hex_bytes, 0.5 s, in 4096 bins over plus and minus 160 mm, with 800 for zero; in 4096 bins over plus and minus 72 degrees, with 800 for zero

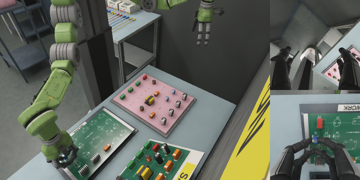R -274 643 287, 0 100 0, 63 0 78, 9, tips 18 -11 145, 18 13 146, -18 4 145, -18 -4 145. L 328 490 881, 0 100 0, -5 0 -100, 126, tips 18 74 147, 18 -74 147, -18 -74 147, -18 74 147. Base. Camera 682, -2 71 70, 100 3 0

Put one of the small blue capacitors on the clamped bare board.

80682C8497FB8037ACFFF800800800800800800800800800800800800800800800800800800000800800800800800800800800800800800800800800800
